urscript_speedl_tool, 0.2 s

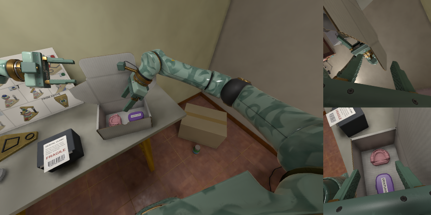R -155 374 354, -62 76 -18, -28 0 96, 74. L -330 248 386, 94 20 27, -6 -69 72, 59. Base. Camera 519, 0 76 65, 100 0 0

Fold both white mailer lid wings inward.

speedl(in_tool([-0.071, 0.001, -0.204, 0.00, 0.04, 0.00]), a=5) # right
rq_move(90) # right
speedl(in_tool([0.000, 0.000, 0.000, 0.00, 0.00, 0.00]), a=5) # left
rq_move(118) # left
set_base([0.000, 0.000, 0.00])
